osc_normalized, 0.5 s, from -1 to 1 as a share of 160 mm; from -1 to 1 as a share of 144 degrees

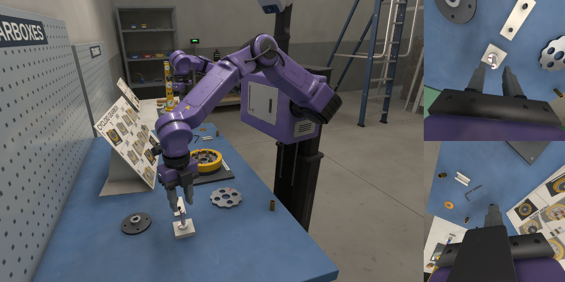R 380 -261 203, 0 0 -100, 82 57 0, 0. L 586 271 99, 0 0 -100, -99 -17 0, 36. Base. Camera 725 785 514, -38 -83 -41, -90 43 -3

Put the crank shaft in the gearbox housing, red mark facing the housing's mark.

[0.000, 0.000, 0.000, 0.000, 0.000, 0.000, 0.94, 0.001, 0.004, -0.155, 0.000, 0.000, 0.000, 0.23, 0.000, 0.000, 0.000]
